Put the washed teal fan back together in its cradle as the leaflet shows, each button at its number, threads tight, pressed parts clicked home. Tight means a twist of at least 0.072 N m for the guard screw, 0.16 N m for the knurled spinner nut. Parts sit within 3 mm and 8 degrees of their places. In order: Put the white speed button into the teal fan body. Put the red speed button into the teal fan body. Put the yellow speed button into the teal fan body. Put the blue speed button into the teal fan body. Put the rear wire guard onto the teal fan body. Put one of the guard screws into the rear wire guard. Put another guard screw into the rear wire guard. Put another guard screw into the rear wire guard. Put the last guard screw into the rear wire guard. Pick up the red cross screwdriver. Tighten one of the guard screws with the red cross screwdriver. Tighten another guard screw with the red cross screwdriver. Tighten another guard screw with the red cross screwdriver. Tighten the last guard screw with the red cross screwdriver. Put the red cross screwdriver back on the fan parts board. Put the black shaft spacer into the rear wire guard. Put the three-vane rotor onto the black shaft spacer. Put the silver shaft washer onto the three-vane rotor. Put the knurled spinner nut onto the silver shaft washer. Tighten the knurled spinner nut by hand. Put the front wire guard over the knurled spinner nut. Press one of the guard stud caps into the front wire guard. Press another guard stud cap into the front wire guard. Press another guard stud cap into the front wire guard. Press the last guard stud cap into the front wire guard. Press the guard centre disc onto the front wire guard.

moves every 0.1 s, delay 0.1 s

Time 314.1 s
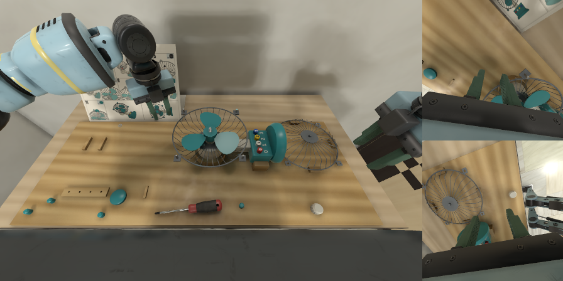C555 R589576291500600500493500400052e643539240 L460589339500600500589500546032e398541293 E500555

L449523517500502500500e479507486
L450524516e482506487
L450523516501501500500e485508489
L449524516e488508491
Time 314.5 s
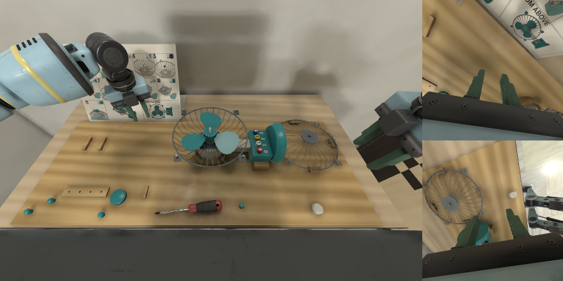C555 R589576292500600500493500400052e643539240 L438599346501600500590500544032e389544287 E500555

L450522516500501500500
L454521515
L459519514501501500500
L465516512501501500500
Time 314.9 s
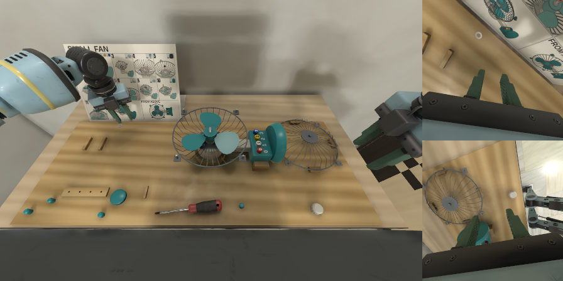C555 R589576291500600500493500400052e643539240 L419608353501600499590500543032e385548283 E500555

L472513509500501501500
L479509507
L488505504
L496502501
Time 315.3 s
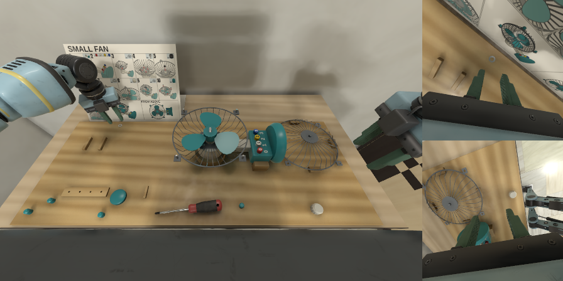C555 R589576291500600500493500400052e643539240 L404615358500600499591500541032e385551283 E500555

hold
hold
L498510504501503500500
L497520508501506500500
